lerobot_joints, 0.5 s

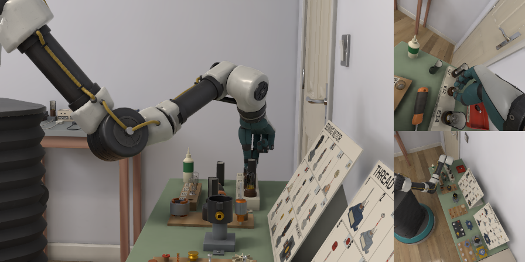R joints 35 19 88 36 -83 -28, 591 -296 70, 0 0 -100, 86 51 0, 11, tips 15 35 125, 24 60 126, 7 61 126, -10 40 66, -21 39 60. Torso joints 249. Base. Camera -418 -1202 357, 67 73 -15, 74 -68 1
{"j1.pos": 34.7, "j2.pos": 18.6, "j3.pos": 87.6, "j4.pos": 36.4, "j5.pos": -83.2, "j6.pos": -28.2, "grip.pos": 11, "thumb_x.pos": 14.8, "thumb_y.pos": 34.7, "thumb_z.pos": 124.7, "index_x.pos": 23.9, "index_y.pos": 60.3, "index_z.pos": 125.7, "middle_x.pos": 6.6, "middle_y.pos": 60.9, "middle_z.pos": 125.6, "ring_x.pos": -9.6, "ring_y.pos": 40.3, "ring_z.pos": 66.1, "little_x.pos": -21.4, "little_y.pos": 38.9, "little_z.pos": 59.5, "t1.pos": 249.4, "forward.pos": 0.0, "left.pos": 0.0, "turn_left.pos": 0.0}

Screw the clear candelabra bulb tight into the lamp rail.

{"j1.pos": 31.6, "j2.pos": 3.0, "j3.pos": 89.1, "j4.pos": -12.5, "j5.pos": -79.9, "j6.pos": 23.6, "grip.pos": 0, "thumb_x.pos": 15.8, "thumb_y.pos": 44.5, "thumb_z.pos": 121.0, "index_x.pos": 23.0, "index_y.pos": 53.2, "index_z.pos": 123.7, "middle_x.pos": 5.7, "middle_y.pos": 54.0, "middle_z.pos": 122.6, "ring_x.pos": -9.6, "ring_y.pos": 40.3, "ring_z.pos": 61.1, "little_x.pos": -20.2, "little_y.pos": 39.9, "little_z.pos": 54.8, "t1.pos": 249.4, "forward.pos": 0.0, "left.pos": -0.1, "turn_left.pos": 0.0}
